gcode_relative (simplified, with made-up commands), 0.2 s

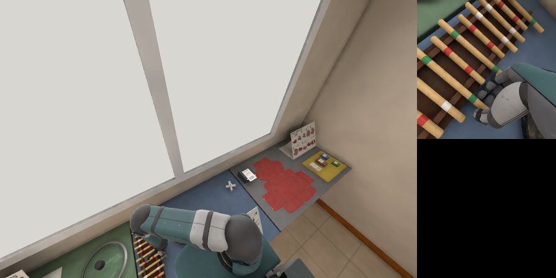R 285 308 24, -54 5 -84, 84 8 -54, 18, tips 15 30 124, 24 64 125, 6 63 126. Base. Camera 14 133 1166, 65 -35 -67, -48 -88 0

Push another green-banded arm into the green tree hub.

G91 G1 X0.0 Y0.0 Z0.0 A0.0 B0.0 C0.0 S9.2
M100 (thumb) 0.0 1.9 0.0
M100 (index) 0.0 -2.0 0.0
M100 (middle) 0.0 -3.1 -0.5
